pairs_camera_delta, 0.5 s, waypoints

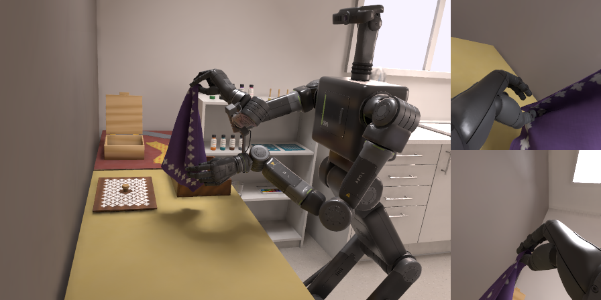R -97 -209 1174, -85 3 52, -14 -98 -16, 0, tips 15 39 125, 24 48 125, 7 49 126, -10 43 56, -22 42 51. L -105 62 1174, -95 11 29, 25 -26 93, 28, tips 15 -26 125, 24 -68 126, 6 -69 125, -10 -40 66, -21 -39 60. Base. Camera 587, 7 -96 -28

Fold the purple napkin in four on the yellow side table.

R: position x=+1 y=+0 z=+0 rotation rx=+0.1 ry=-0.3 rz=+0.1 grip=+1 thumb thumb_x=+2 thumb_y=+21 thumb_z=-8 index index_x=-3 index_y=-9 index_z=-4 middle middle_x=-2 middle_y=-10 middle_z=-6 ring ring_x=+0 ring_y=+0 ring_z=+0 little little_x=+0 little_y=+0 little_z=+0 | L: position x=+0 y=+0 z=+1 grip=-7 thumb thumb_x=+0 thumb_y=-5 thumb_z=+0 index index_x=+0 index_y=+5 index_z=+0 middle middle_x=+0 middle_y=+4 middle_z=+0 ring ring_x=+0 ring_y=+0 ring_z=-1 little little_x=+0 little_y=+0 little_z=-1 | base forward=+0 left=+0 turn_left=+0.0
